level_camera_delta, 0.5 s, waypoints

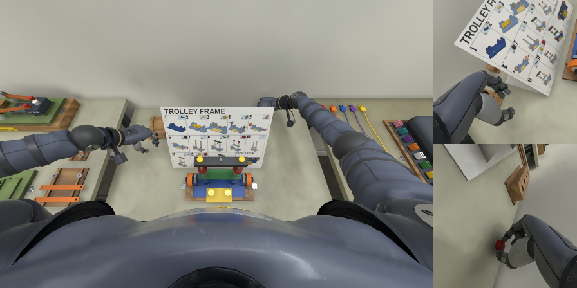R 252 669 549, 0 87 50, -100 0 0, 9, tips 15 29 124, 15 63 125, 6 43 71, -10 40 63, -21 39 56. L -270 548 266, 0 100 -1, -64 0 -76, 28, tips 15 -26 124, 24 -69 126, 7 -68 125, -10 -40 66, -21 -39 60. Base. Head 0 63. Camera 691, 0 89 45, 100 0 0

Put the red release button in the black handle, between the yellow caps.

R500483499500500500491t501508498i501493498m500500495r500500496l500500497 L500500500500500500501t500500500i500499500m500500500r500500500l500500500 B500500500
